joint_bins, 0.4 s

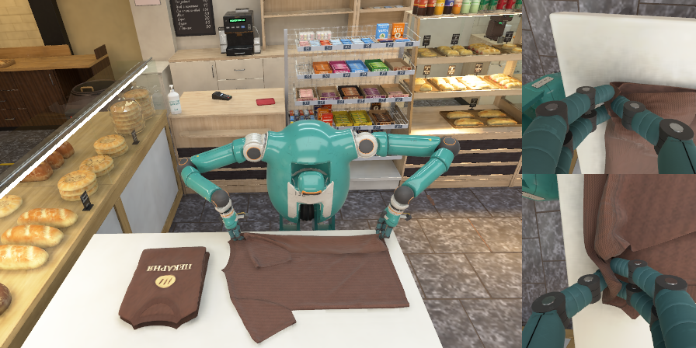R joints 4 76 -8 132 87 -88 44, 237 -317 869, -14 22 -97, 99 1 -14, 0, tips 0 -6 146, 12 9 148, -12 6 147. L joints 29 93 -43 136 -89 67 50, 235 296 868, -13 -21 -97, 99 -1 -13, 0, tips 0 10 145, 12 -3 146, -12 -3 148. Torso joints 486. Base. Camera 1369 -116 1910, -84 -6 -54, -4 100 -5

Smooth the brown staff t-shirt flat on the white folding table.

120 129 131 122 147 125 119 1 128 128 128 128 128 128 128 128 128 120 134 127 125 150 125 110 0 128 128 128 128 128 128 128 128 128 128 128 128 128
